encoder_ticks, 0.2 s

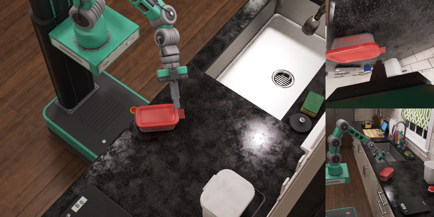R joints -15 6 14 115 42 6 36, 597 -88 1031, 61 -53 -59, 65 76 0, 0. Torso joints 529. Camera 1107 -859 2531, -31 41 -86, 78 62 2
1875,2111,2210,3359,2527,2112,2460,0,529

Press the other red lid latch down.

1817,2222,2204,3246,2624,2189,2521,0,528
